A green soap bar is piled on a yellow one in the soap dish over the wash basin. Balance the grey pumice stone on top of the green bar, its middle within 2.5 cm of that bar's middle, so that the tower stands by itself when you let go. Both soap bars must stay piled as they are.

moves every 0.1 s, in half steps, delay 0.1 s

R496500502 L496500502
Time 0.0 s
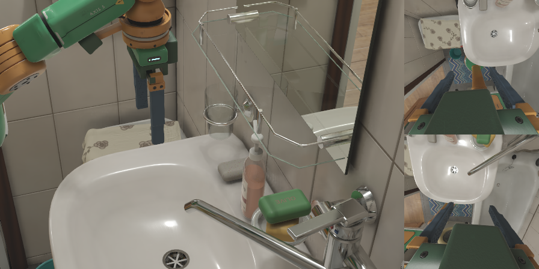C539 R480659445499600500532500405080e436621431 L450653528500600500532500405080e405613542

R496504502 L496506502
R496518502e503518501 L496520502e502520499
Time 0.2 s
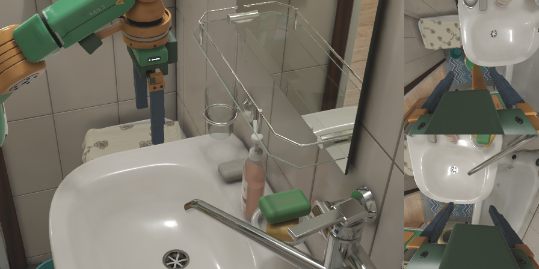C539 R480659445499600500532500405080e436621430 L450654528500600500532500405080e405613542

R496534502e501536502 L496534502e502538499
R496548502e502546499 L496548502e501546502
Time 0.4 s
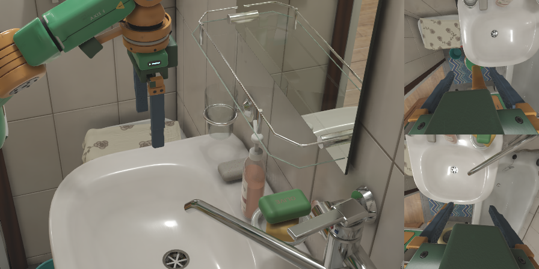C539 R480662445499600500532500405080e436622430 L450656528500600500532500405080e405614542

R496552502e500546496 L496552502e498542505
R496546502e501544497 L496548502e499542503
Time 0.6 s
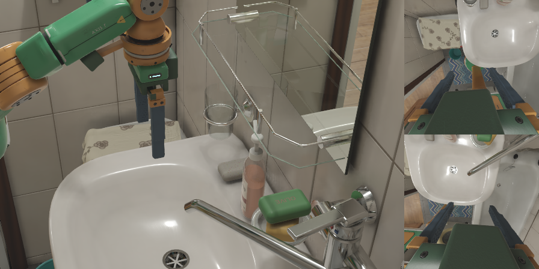C539 R480667445499600500532500405080e436627430 L450661528500600500532500405080e405618543

R496538502e501542502 L496540502e502542499
R496536502e502540504 L495538502e504542498
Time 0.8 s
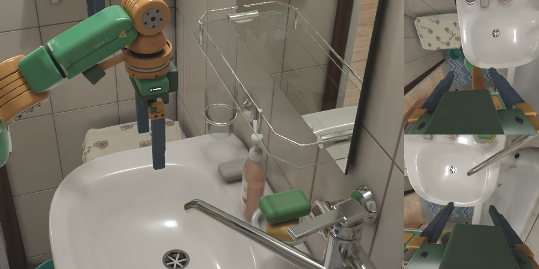C539 R480672445499600500532500405080e436631429 L450666528500600500532500405080e404623543

R496530502e504538509 L495530502e507544495
Re504524509 Le508532492
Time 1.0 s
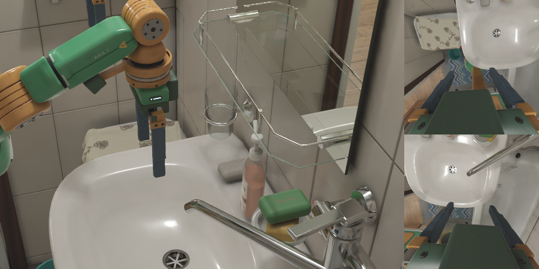C539 R480676445499600500532500405080e436635430 L450670528500600500532500405080e404627543

hold
hold
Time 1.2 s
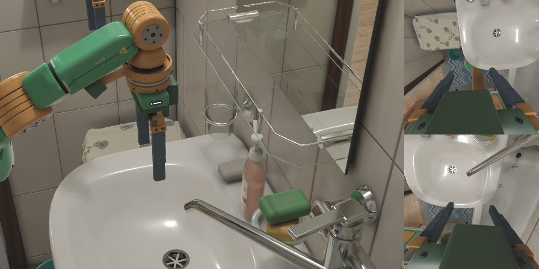C539 R480677445499600500532500405080e436639431 L450671528500600500532500405080e405631542

L496502502
hold
